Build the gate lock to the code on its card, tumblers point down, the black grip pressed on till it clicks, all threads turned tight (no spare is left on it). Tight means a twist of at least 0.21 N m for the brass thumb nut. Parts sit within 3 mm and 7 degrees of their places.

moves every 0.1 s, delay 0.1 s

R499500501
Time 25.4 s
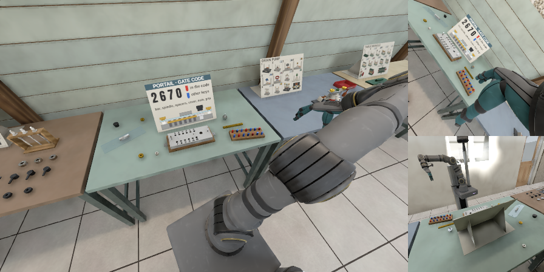C547 R591586340500600500451500587081t513490603i520589604m505590605e540551280

hold
Ri501500500
Rm501500500
Ri502500500m502500500
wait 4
R499501502i500499500
R495507507500501500500t500506501i500491501m500494500
R489516515500503500500t500511501i500486501m500488500
R481529526500505500500t500512501i500486501m500488500
R474539536500506500500t500512500i500488500m500488500
R470547542500507500500t500511500i500489500m500488500
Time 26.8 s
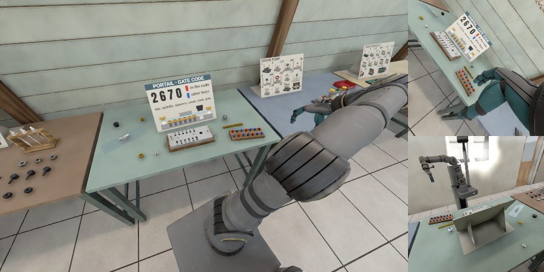C547 R587593346500600500455500589060t513502605i520573606m505577605e537550280

R467551545500508500500t500512500i500489500m500488500
R466552546500508499500t500513500i500488500m500488500
R466553547500509499500t500511500i500495500m500488500
R465553548500508499500t500509500i500495500m500495500
R466553548500509500500t500503500m500495500
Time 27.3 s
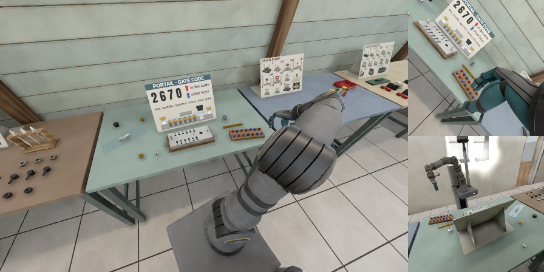C547 R574613364500600500464500593029t513518605i520560606m505560605e536550284

R465553547500508500500i500499500m500499500
R466553547501509500500t501507499i500495499m500494499
R465553547501508499500t500502500i500499500m500499500
R465553548501509499500
R465553548501509499500
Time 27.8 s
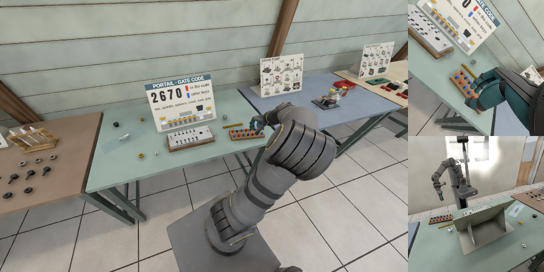C547 R561634382500600499475501597022t513522604i520557605m505557605e543554292

R466553548501509499500
R468552545501509500500
R471548540501508500500
R477540531
R485530521
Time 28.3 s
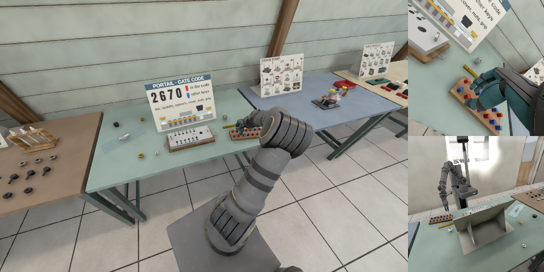C548 R549654398499600500486500599023t513522605i520557606m505558605e545563309

R492517512
hold
hold
R499501501
hold
hold
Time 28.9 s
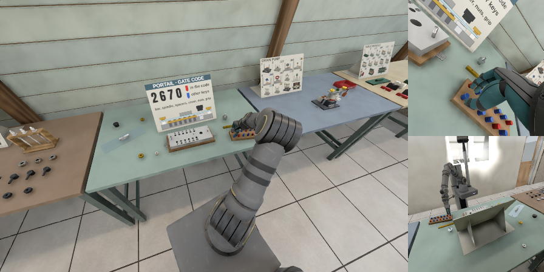C547 R547658401500600500487500599023t513522605i520557606m505558605e545565313

R500506500
R500512500
R500516500499500500500
R500516500
hold
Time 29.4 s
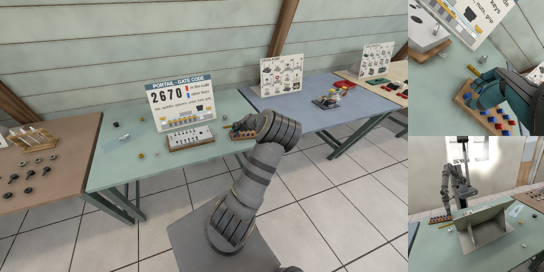C548 R547661401500600500487500599023t513522605i520557606m505558605e546567314

R500506500
hold
hold
hold
R499500500t500503500i500496500m500497500
Rt500505500i500494500m500495500
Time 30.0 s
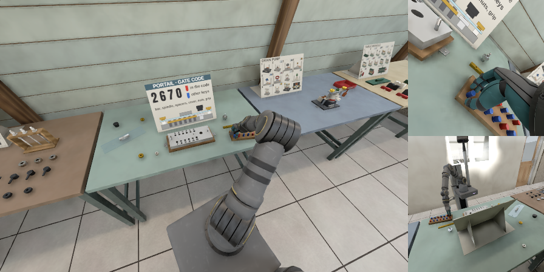C548 R548664401500600499487500599023t513522605i520557606m505558605e547568315

Ri500494500m500495500
Rt500505500i500494500m500495500
Rt500505500i500494500m500495500
Rt500505500i500494500m500495500
Rt500505500i500493500m500494500
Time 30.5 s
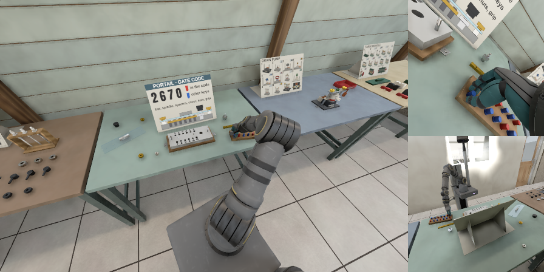C548 R547664401500600499487500599008t513528605i520549606m505550606e547568315

Rt500501499m500498499
Rt500505498i499497498m500498498
Rt500507498m500498498
R500499500
R500494500t501505498i500499499
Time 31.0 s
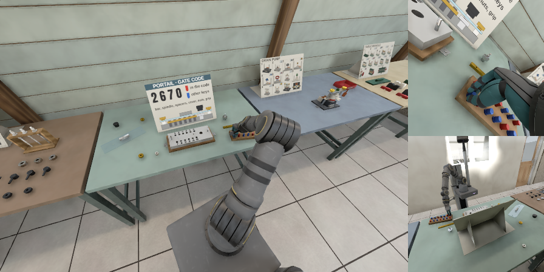C548 R547664401500600499487500599005t513530604i520545605m505549605e547568315

R499486501
R494475500t500504499
R485467500t500504499m500497499
R469465500500499500500
R452469500500497500500
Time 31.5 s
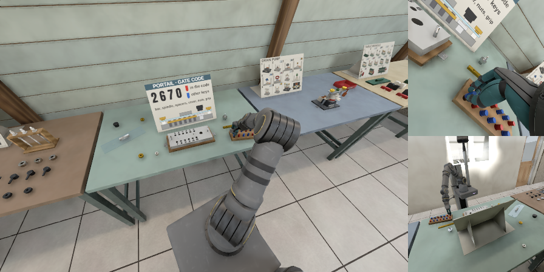C548 R545656401500600500487500599005t513530604i520546605m505549605e542563312

R438479500500496500500t500505499
R431488499500496500500
R428495499500496500500
R428497499500496500500
R427499499500496500500
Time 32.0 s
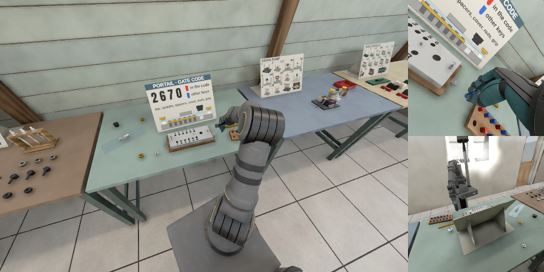C547 R521649401500600500482500598005t513530605i520546605m506549605e528559311

R427499499500496500500
R427500499500496500500
R427500499500496500500
R428500499500496500500
R428500499500496500500
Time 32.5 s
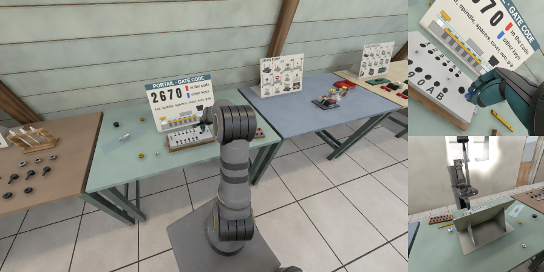C548 R493649401500600499477501597005t513530605i520546605m506549605e513559312

R428500499501495500500
R428501499501495500500
R432504499501495500500
R440507499
R456510499
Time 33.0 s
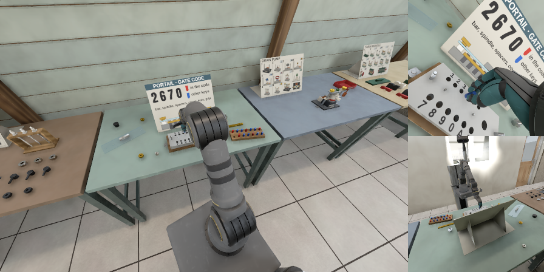C547 R466650400500600500471500596005t513530605i520546605m506549605e498564313

R471511499
R485508500
hold
hold
hold
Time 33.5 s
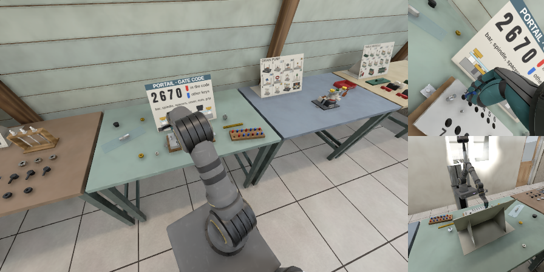C548 R456653400500600500470500595005t513530605i520546605m506549605e493567314

R501500500
hold
R501502500501500500500t501505498m500496498
R500504500503500498500
R499509499504500498500
R499515499504500498500
R499518500
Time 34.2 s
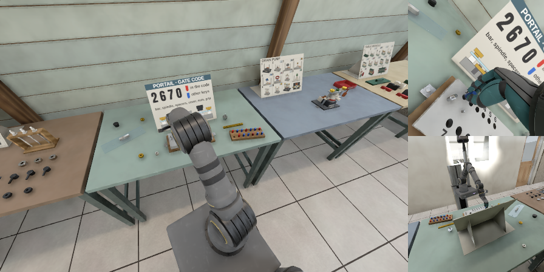C548 R456655400502600503470498595005t514530604i520546605m506549605e491567313

R500520500
R501516500
hold
hold
hold
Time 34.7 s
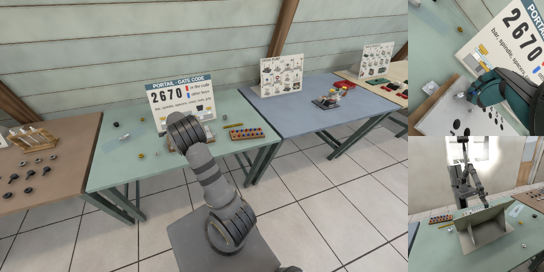C547 R456660400502600505470496595004t514531604i520546605m506549605e489570314

R500498500
R500492500
R500486500
R500482500
R501486500
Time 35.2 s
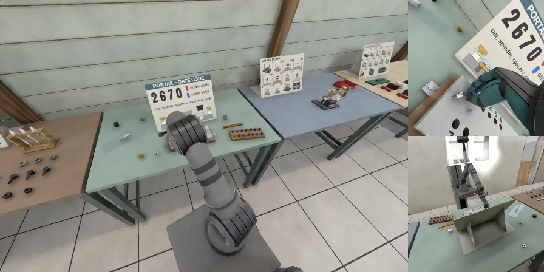C548 R456658400502600504470496595005t514531604i520546605m506549605e490568313

hold
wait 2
R500499500
hold
R500503500
R500509500
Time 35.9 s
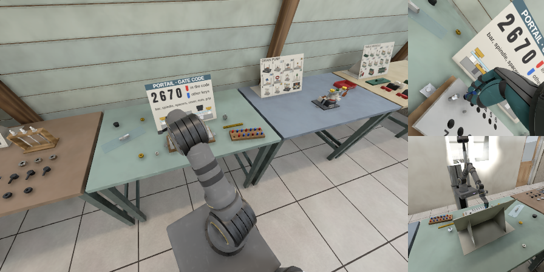C547 R456655400502600505470496595005t514531604i520546605m506549605e490567312

R500514500501500500500
R501517500
R501514500
R501510500
hold
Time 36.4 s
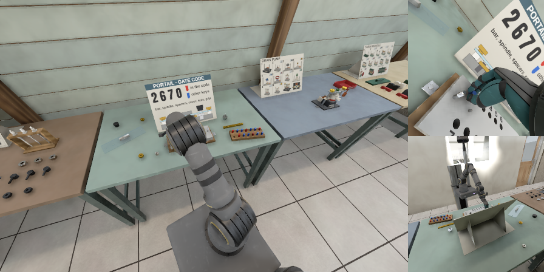C547 R456660400502600506470495595004t514531604i520546605m506549605e489569314

hold
hold
R500503500t500502500i499499500m500498500
Rt500499500i500499500m500499500
R500502500i500501500m500501500
Rt500498500i500502500m500502500
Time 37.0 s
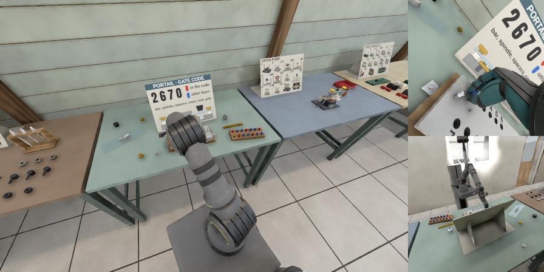C547 R456660400502600506470495595005t514531604i520547606m506550606e488569314

Rt500497500i500503499m500502499
R500500500t500496501i500504500m500503500
R500494500t500489501i501511500m500507500
R503487501t499487501i500510500m500507500
R517479504t499487501i499507500m500504500
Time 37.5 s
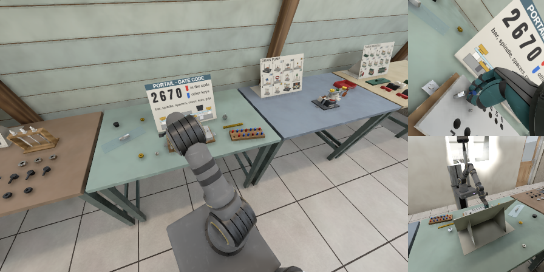C548 R456660400502600505470496595017t514526604i521554605m506556606e489569313

R535476507t499497500i499502500
R554479511500502501500t500501500
R567486513499504501500t500503500
R574492514499505501500
R577496515499505500500
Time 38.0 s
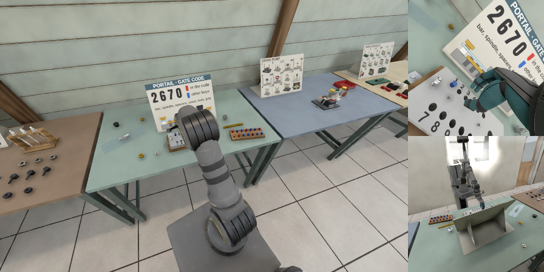C547 R472653403502600505472495596025t513520604i520558605m506558605e502563314

R578498514499505500500
R578498515499504500500
R578499514499505501500
R578499513499505501500
R578499512499506501500
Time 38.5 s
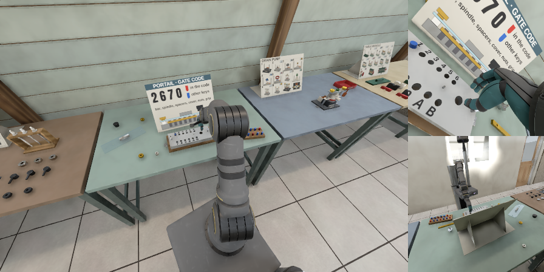C548 R502652409502600504479497598025t513521605i520558605m506558605e521563318

R578498511499506500500
R578499508498507501500
R577500505498509501500
R572507501498510501500
R563514498498510501500
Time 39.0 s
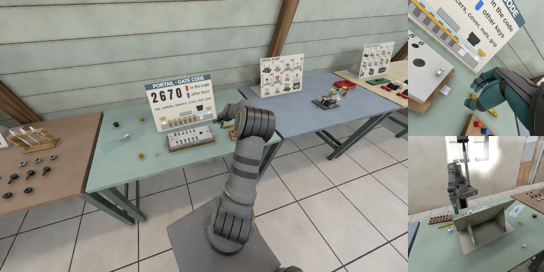C548 R532652412501600502488499599025t513521605i520558605m506558605e536566318

R544520497
R527520498499504500500
R511515499
R504508500
hold
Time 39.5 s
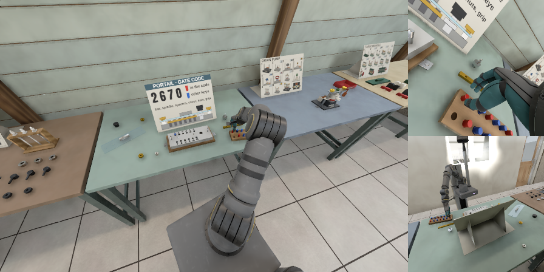C548 R546658411500600500495500600025t513521605i520558605m506558605e541569320

hold
hold
R499509500t500503500i500498500m499497500
R499517500t500505500i500495500m499495500
R499518500m500495500
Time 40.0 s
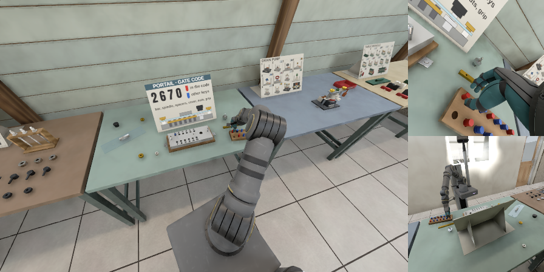C547 R546660411500600500495500600021t513523605i520556605m505556605e541570320

R500512500t500505500i500495500m500495500
Rt500505500i500495500m500495500
Ri500495500m500494500
Rt500505500i500495500m500494500
R500499500t499505500i500495500m500494500
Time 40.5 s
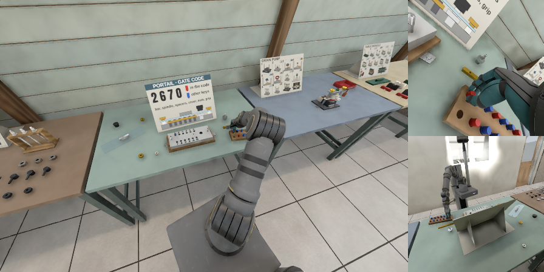C548 R546663411500600500495500600007t513529605i520549605m505548606e542572321

R500493500t499501500i500497500m500499500
R499485500t500505498i499498499m500498498
R493473499t501506498m500498498
R483463497t501509498i499496499m500495498
R465462494
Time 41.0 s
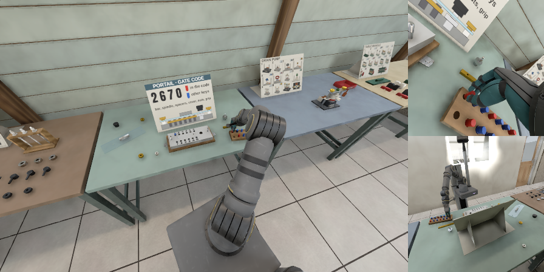C548 R545657411500600500495500600005t513530605i520548606m506547605e540568319

R448467491500499500500t501507498
R435478488500498501500
R428488487500497500500
R426495486500497500500
R424498486500496500500
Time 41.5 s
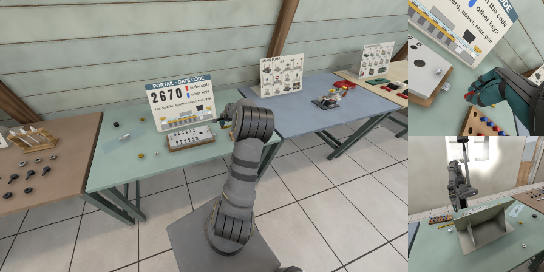C548 R521648407500600500493500600005t513530605i520547606m506547606e526560314

R424499487
R424500487499496500500
R424500489499496500500
R424500490499496500500
R424500492500495500500
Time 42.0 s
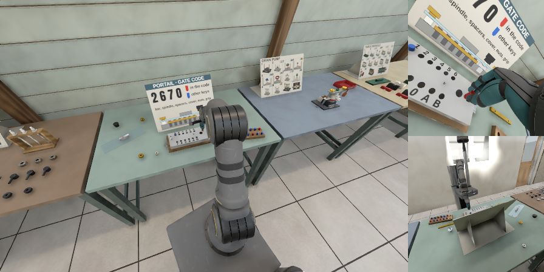C548 R492648402500600500488500599005t513530605i520547606m506547606e510559312

R424500495500495500500
R428503500501493500500
R436507504500492500500
R453511505
R471514504
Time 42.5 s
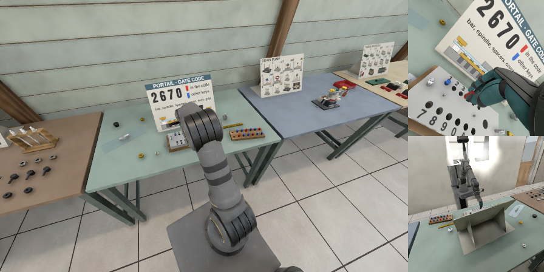C548 R466650402501600500480501598005t513530605i520547606m506547606e497564313

R486511502
hold
hold
hold
hold
R501503501498500502500
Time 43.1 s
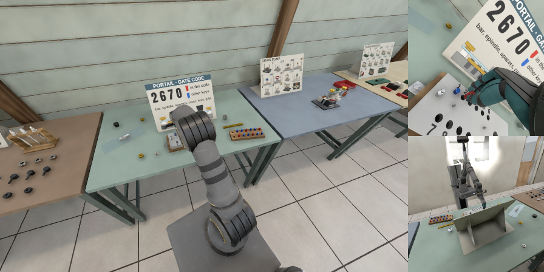C548 R462653402500600500478500598005t513530605i520547606m506547606e495566314

R502506502495500504500
R502511502494500505500
R502514502494500504500
R501516501496500503500
R500517500
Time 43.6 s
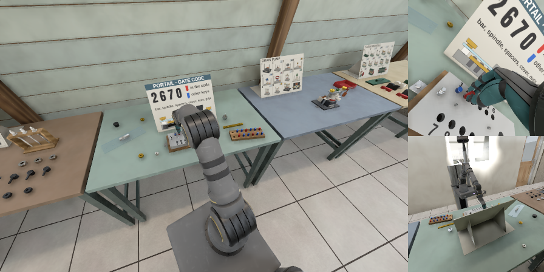C548 R462657403496600493478505598005t513530605i520547606m506547606e498568318

R501514499
hold
hold
R500501499
hold
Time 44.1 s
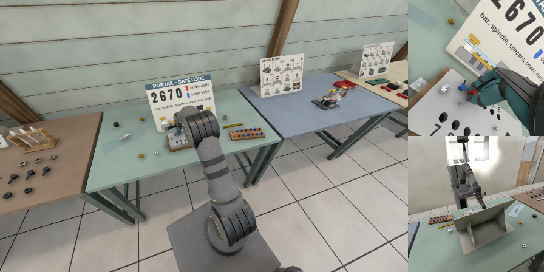C548 R462660402495600493478506597005t513530605i520548606m506547606e498570320

hold
Rt500503499i499497499m500498499
R500500499t500501500i500499500m500500501
Rt500499500i500501500m500501500
R500499500t500498500i500502500m500502500
Rt500498500i500503500m500503500
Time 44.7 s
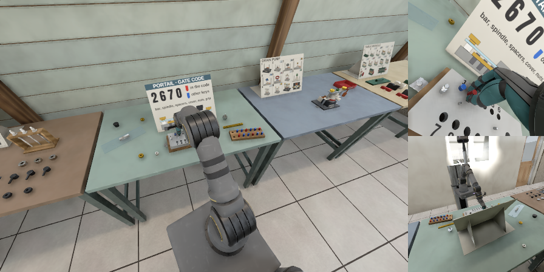C548 R462660402495600493478506597007t513528605i521549606m506547606e498569320

R500498500t500497500i500503500m500504500
R500493500t500493499i499509499m500511499
R503486501m500511499
R514480503i500506499m500507499
R529477506t500498500i500502500m500502500
